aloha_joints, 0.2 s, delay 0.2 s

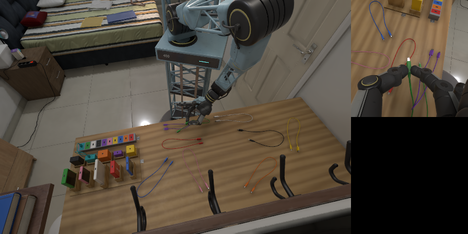R joints -39 63 15 143 -104 55 -61, 346 124 179, 41 -49 -77, -74 -68 4, 1, tips 0 -14 174, 30 125 157, 0 11 178, -30 114 166. Torso joints 726. Camera 904 253 1016, -54 -21 -81, -31 95 -4
[-0.684, 1.099, 0.264, 2.494, -1.808, 0.962, -1.056, 0.01, 0.000, -0.014, 0.174, 0.030, 0.125, 0.157, 0.000, 0.011, 0.178, -0.030, 0.114, 0.166, 0.726]

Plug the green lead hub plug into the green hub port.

[-0.633, 0.854, 0.379, 2.480, -1.378, 0.921, -1.305, 0.00, 0.000, 0.015, 0.158, 0.030, 0.126, 0.156, 0.000, -0.036, 0.145, -0.030, 0.118, 0.162, 0.726]
